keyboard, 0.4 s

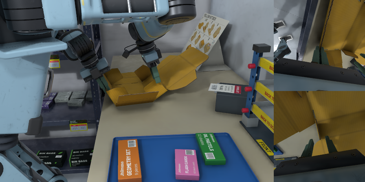R 63 350 934, 27 96 5, -17 0 99, 40. L -142 391 932, 38 92 6, 91 -39 15, 3. Base. Camera 454, -2 40 92, 100 5 0

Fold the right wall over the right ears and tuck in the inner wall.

R> a1 f20 k1 j3 L> r1 x3
